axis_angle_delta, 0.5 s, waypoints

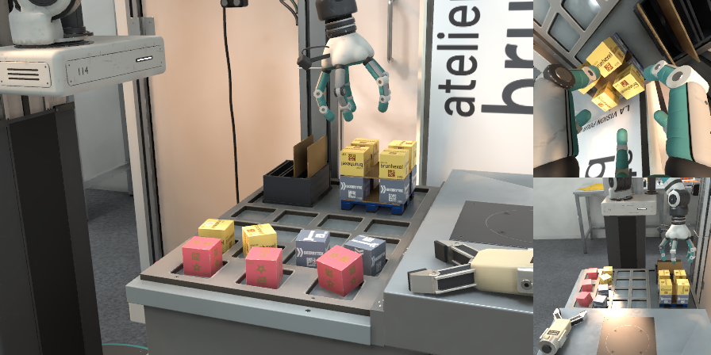R 557 308 193, 22 3 -98, 3 100 4, 102, tips 0 -59 147, 55 -18 147, 35 48 147, -34 47 146, -55 -18 147. Base. Camera 978 -974 446, -43 86 -28, 90 43 -4

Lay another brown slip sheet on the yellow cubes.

position: -8.1 -2.3 -0.4; rotation: 0.18 -0.90 -0.39 22.4; gripper: 13.8; thumb: 0.0 -1.8 0.0; index: 1.7 -0.5 0.0; middle: 1.0 1.4 0.0; ring: -1.1 1.5 0.0; little: -1.8 -0.5 0.0
base: 0.0 0.0 0.0
